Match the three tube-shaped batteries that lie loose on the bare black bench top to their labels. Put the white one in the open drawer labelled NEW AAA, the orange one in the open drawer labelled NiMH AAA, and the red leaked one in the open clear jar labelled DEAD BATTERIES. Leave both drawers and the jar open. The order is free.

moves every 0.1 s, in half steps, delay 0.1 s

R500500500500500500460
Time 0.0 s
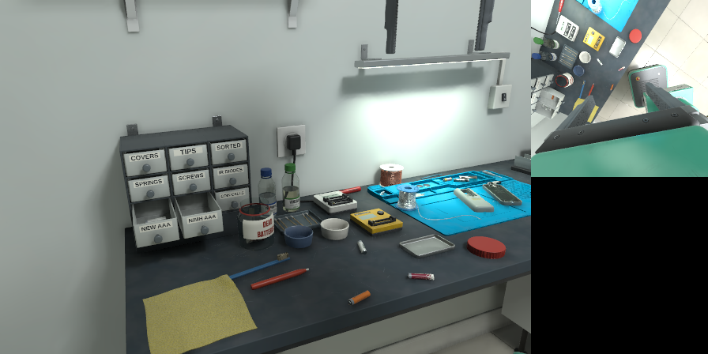C518 R563502403500600500591500458110e592470322

R497514507500498500460
R491538515500494500460
R487566528500490500500
R482586535500488500460
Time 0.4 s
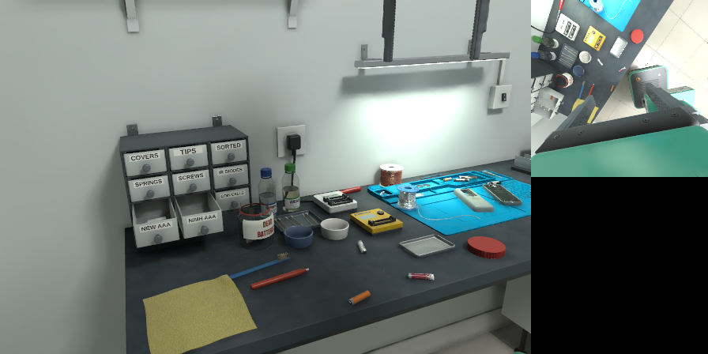C518 R561511406500600500593500462095e592470323

R480598539500486500460
R478604540500484500460
R478606540501484502460
R480606539503486501460
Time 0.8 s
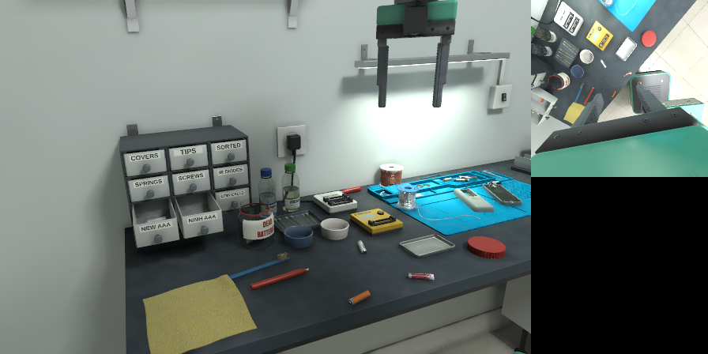C518 R557531414500600499596500472059e590472327

R480608539501486502463
R482606538501484502500
R482606538501484502500
R482606538502484499500
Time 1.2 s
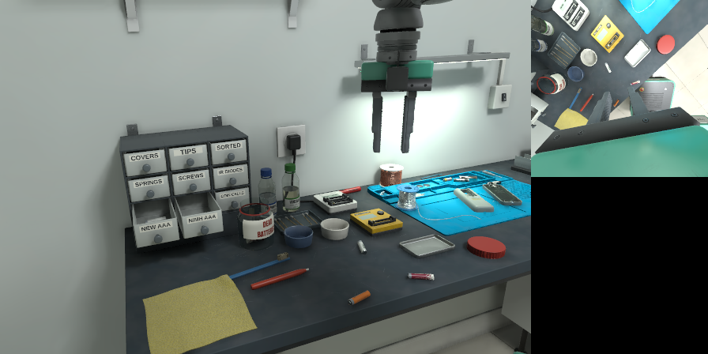C518 R553552421500600499598500482027e587476334

R480608539502486499500
R480608539503484501500
R482608538501484502500
R483604537501484502500
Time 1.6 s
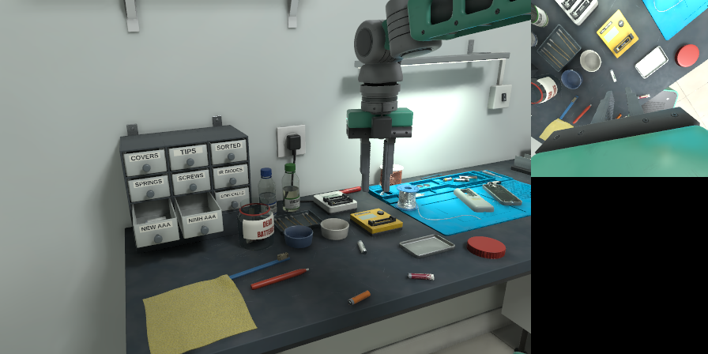C518 R550571428500600499600500492027e583484344

R485592531501488502500
R486572526503490501500
R492544517
R497522509
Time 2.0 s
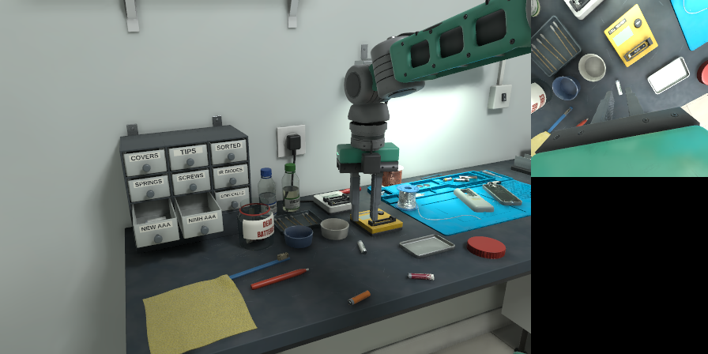C518 R547586433500600500600500499027e580491351

R499504503
hold
hold
R500520493
R500540486
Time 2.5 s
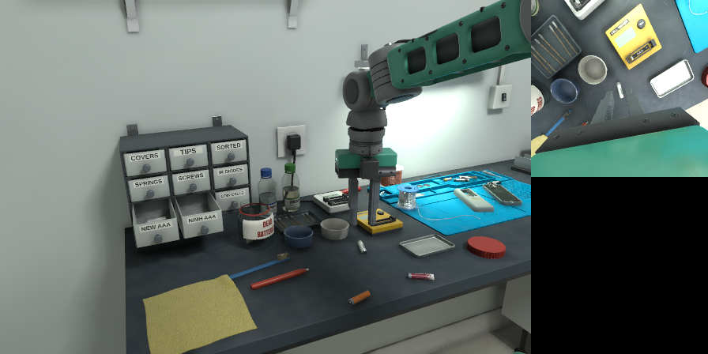C518 R547587434500600500600500498027e580491351

R499556484
R499554491
R501548497
R502536499
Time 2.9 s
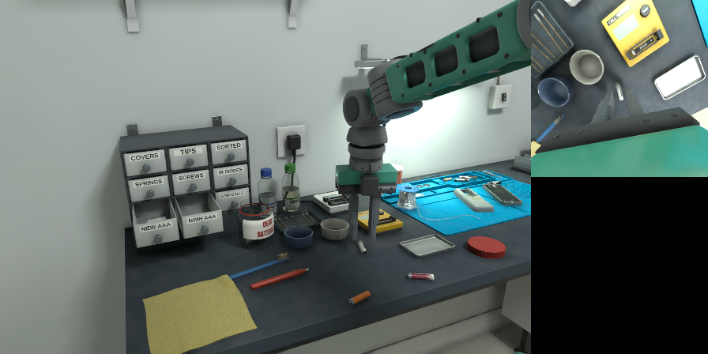C518 R547598431500600500600500498027e579493352

hold
R500506500
hold
hold
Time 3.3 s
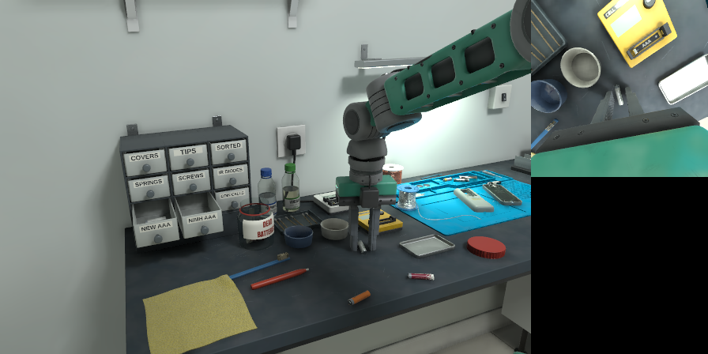C518 R547600431500600500600500498027e579494352

hold
R500500500500500500473
hold
hold
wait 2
